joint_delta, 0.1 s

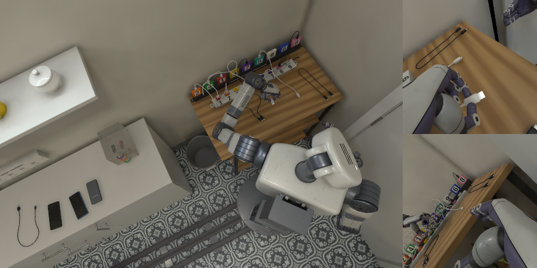R joints -14 16 -6 95 116 -49 -16, 417 -86 841, -3 100 2, 100 3 1, 96, tips 15 -12 123, 21 106 124, 4 106 125, -13 107 122, -28 104 102. L joints 17 31 -6 101 66 -91 -28, 485 232 871, -21 -14 -97, -63 77 2, 3, tips 19 -34 107, 18 -59 108, 6 -45 62, -10 -43 56, -22 -42 51. Torso joints 723. Base. Camera -201 157 2256, 23 25 -94, 42 -90 -13

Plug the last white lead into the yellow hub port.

Rr500500500 L498477506420536508488497t500493496i501504499m500500500r500500500l500500500 B500500500
